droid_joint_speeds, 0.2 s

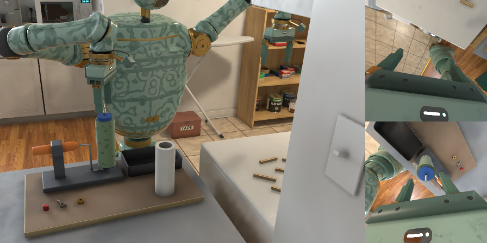R joints 128 59 -99 109 -116 125 -45, 448 -299 254, 0 -1 -100, 78 -63 1, 66. L joints 3 131 14 106 162 -101 53, 411 389 305, 0 0 -100, 0 -100 0, 110. Torso joints 282. Base. Camera 1393 -608 635, -78 48 -40, 51 86 4

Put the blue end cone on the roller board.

[-0.26, 0.08, 0.01, 0.14, -0.04, -0.27, 0.20, 0.40, 0.00, 0.00, 0.00, 0.00, 0.00, 0.00, 0.00, 0.00, 0.000, 0.000, 0.000, 0.00]
